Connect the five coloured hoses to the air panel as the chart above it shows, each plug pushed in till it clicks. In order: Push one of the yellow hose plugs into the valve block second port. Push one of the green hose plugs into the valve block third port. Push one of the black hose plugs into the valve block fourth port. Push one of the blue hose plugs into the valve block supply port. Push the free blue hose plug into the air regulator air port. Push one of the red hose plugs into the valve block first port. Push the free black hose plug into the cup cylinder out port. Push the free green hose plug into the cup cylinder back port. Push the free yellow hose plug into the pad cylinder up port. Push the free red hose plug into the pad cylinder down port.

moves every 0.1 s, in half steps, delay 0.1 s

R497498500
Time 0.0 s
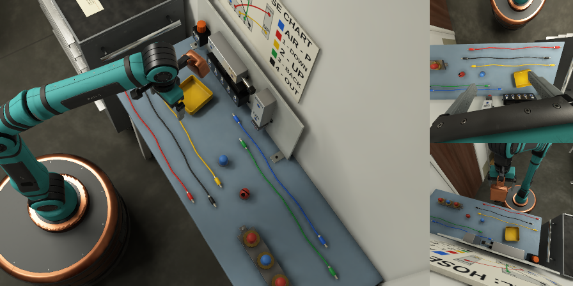C567 R469813410500600500430500572110

R494496500503500497500
R490494499508502491500
R483492497517504483500
R476488496524506473500
R470486497530508465500
R470486497532510462500
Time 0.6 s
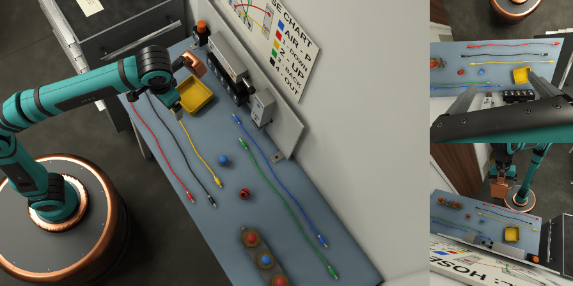C567 R467812409508599508432500573110

R470486498536510459500
R473484498536510457500
R473484499537510458500
R474482498536510457500
R474484498535510456500
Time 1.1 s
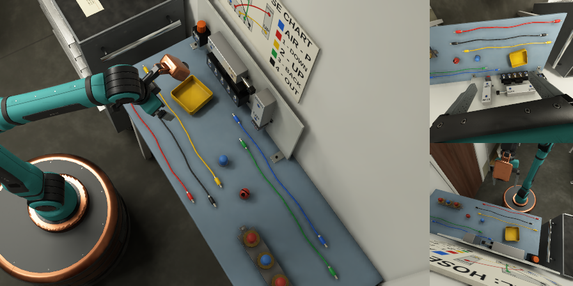C567 R462809409535589529437500577110

R475482497534510455500
R475482498533510454500
R474482496532510454500
R475482494532510454500
R475482495531510455500
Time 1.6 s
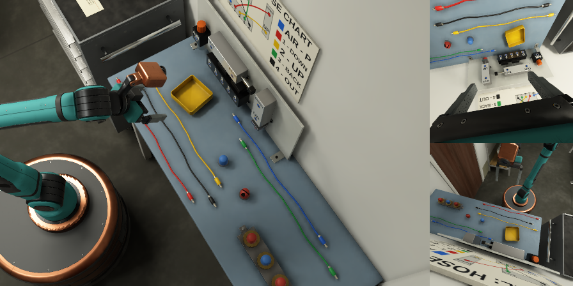C567 R458807409560568543442500581110

R478482495528510458500
R480484494525508461500
R483486494520508470500
R487490494514506476500
R491492496
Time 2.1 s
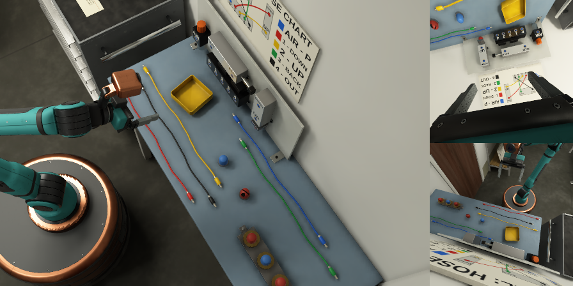C567 R454804408576542549446500584110

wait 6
R499498497
hold
hold
E501503
E504521
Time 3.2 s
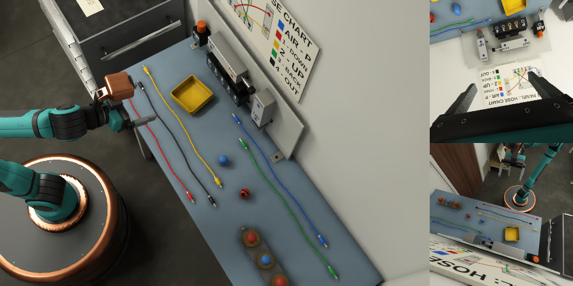C567 R453803408579538549447501585110

E511551
E518586
E524613
E526623
E524614
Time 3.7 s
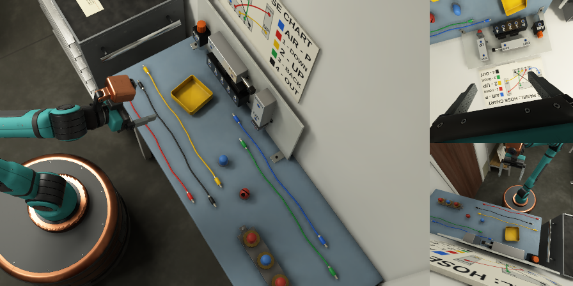C567 R453803408579538549447501585110

E518586
hold
hold
hold
hold
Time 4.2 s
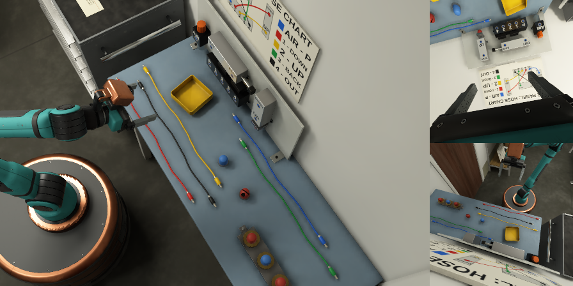C567 R453803408579538549447501585110

hold
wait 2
R497512512500492500460
R495526530499484502460
R494552555498472503460
R491572575496462507460
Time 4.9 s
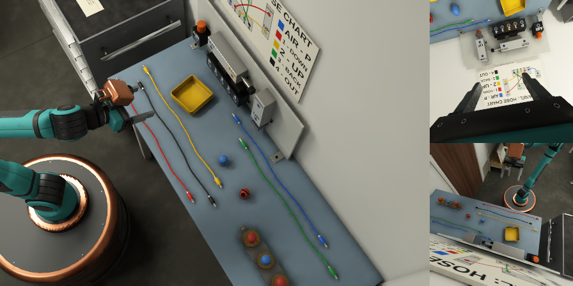C567 R453805410576538552444501583068

R489588591494454508468
R489596598494450508500
R486598603493446507500
R485600602493446507500
R485602602491444508500
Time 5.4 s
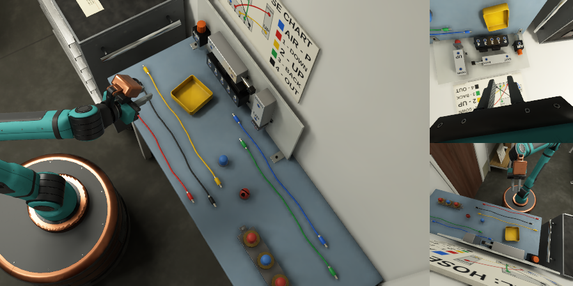C567 R451822428557544570422501563026

R484602602490444507500
R485602602490444507500
R484602600491446505500
R484602600491446504500
R483602598491446504500
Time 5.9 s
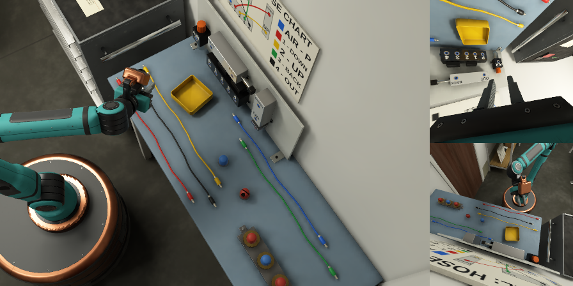C567 R449842447528551582405501532026

R484600599488444502500
R483602598488444501500
R484602595488444500500
R484602596490446501500
R485600594490446500500
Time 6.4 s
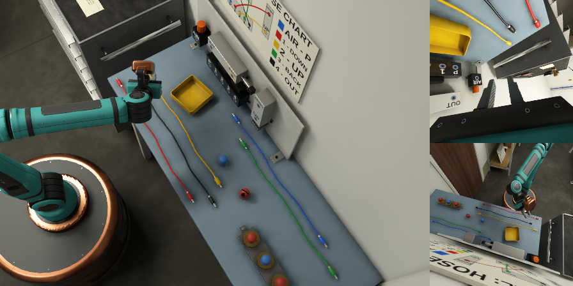C567 R446861466498557582400501497026

R484600591490446499500
R485596581490446499500
R486588567490446498500
R489574547490452497500
R490558528492458497500
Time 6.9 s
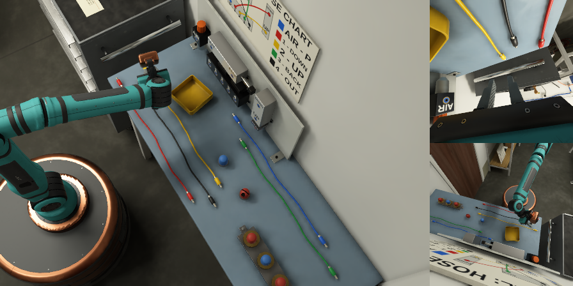C567 R444880482472563573407500463026

R493540512494468498500
R494526504496478498500
hold
R497504501498494499500
hold
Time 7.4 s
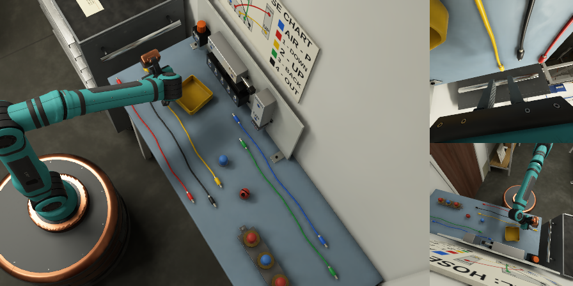C567 R443887484460565565415500447026

hold
hold
R498498499
R497500501
R492506509
R484514521
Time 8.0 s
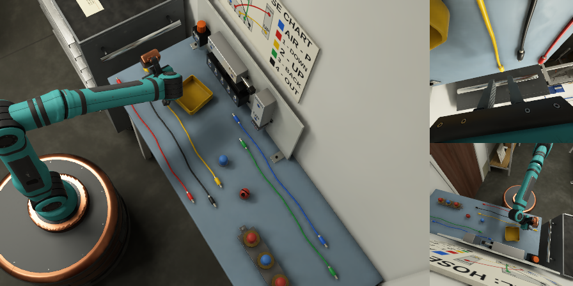C567 R443887484460566564415500447026

R473528535
R467538545500498500500
R467546545
R471548538
R482540524
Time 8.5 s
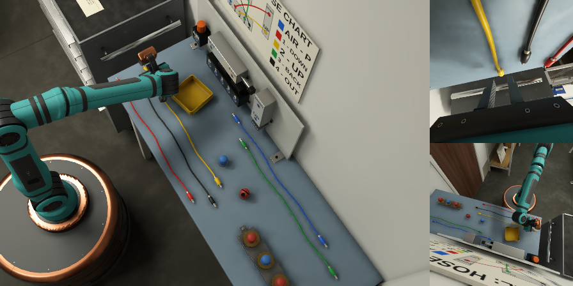C567 R438894492459566563416500446026

R490530512
R494518506
hold
hold
R498498499
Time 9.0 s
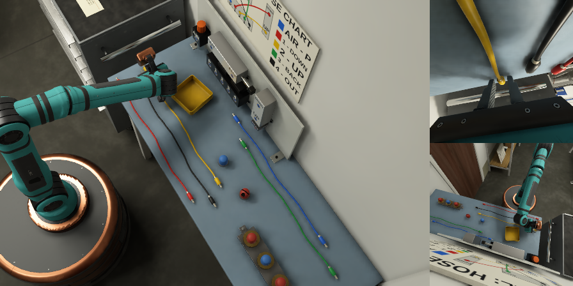C567 R437899494459566564416500446026

R498498499500500500474
hold
hold
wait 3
R500476500501508498500
R503450499501516498500
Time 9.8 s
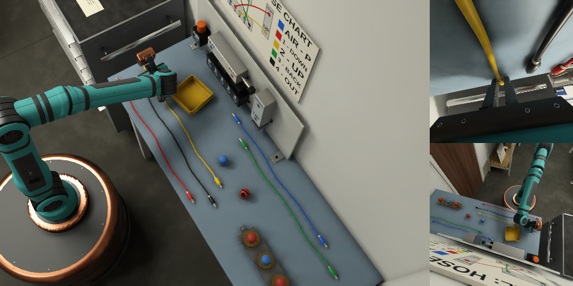C567 R437899494459566563416500446013

R512412500501528498500
R521380501500536500500
R534360501500544500500
R542348501500550500500
R548342501501552498500
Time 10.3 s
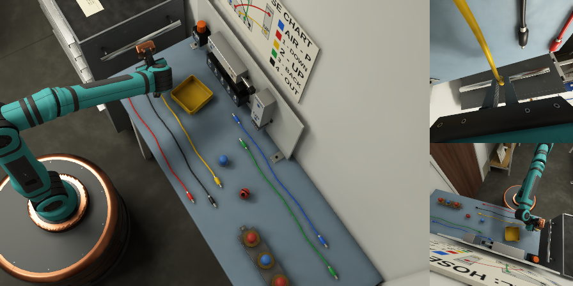C567 R441881494472566570407500464013

R551342499501554498500
R555350495502556499500
R557360491502556498500
R562378486502556498500
R565394480502556498500
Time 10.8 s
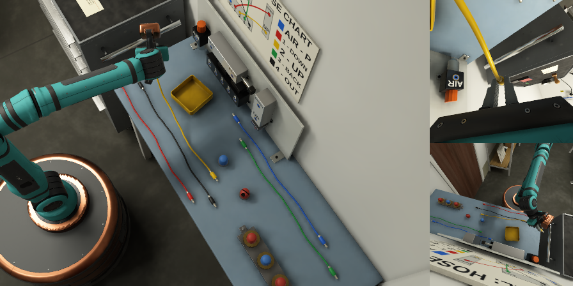C567 R451853493498566575400500498013

R570416473500556500500
R573434467500558500500
R577458461500558498500
R580478454501558498500
R584504448501556497500
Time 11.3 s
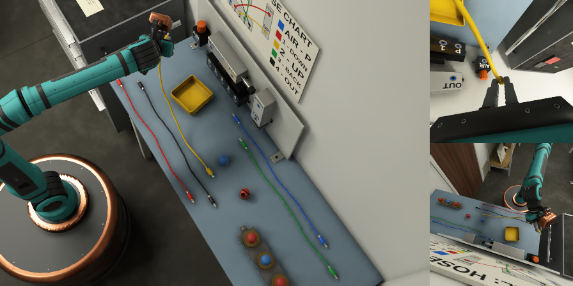C567 R465839488525566571406500534013

R586530439499556498500
R587564433499552498500
R584592430499548498500
R574616430499540498500
R564634433499532498500
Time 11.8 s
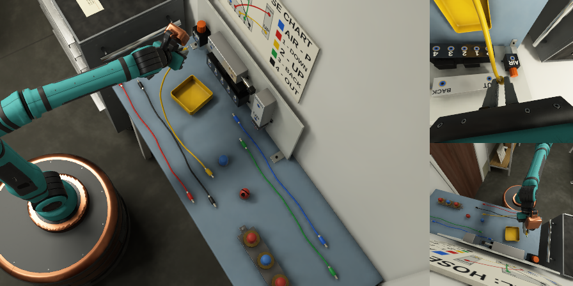C567 R481848477548565559423500564013

R554644437499524498500
R550648442499520501500
R552644450499522501500
R557632463499526501500
R562600488499528499500
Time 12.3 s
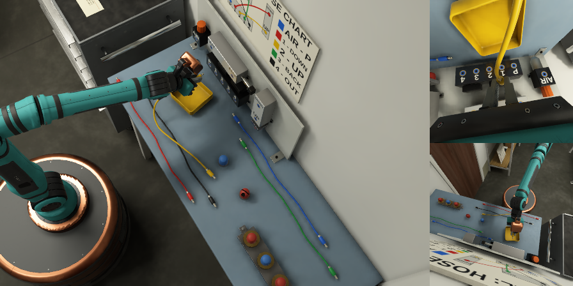C567 R492874466557565550434499575013

R563566509498528499500
R555532520
R542514523
R526502515
hold
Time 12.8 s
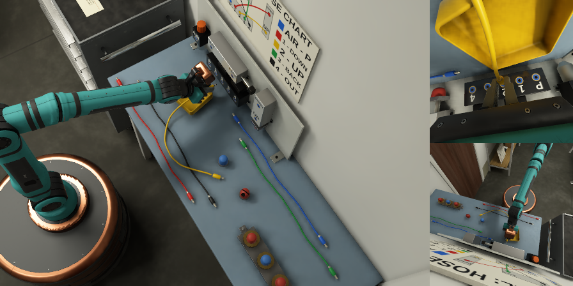C567 R503885467563565541445500584013

hold
hold
hold
hold
hold
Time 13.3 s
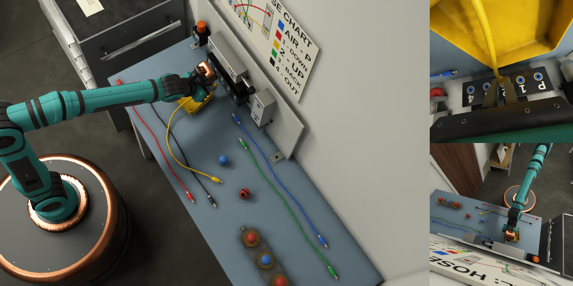C567 R504885468564565541445500584013

R497496501
hold
hold
R497496501
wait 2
R505498503
R513498509
R522498514
R525498516
R525498516
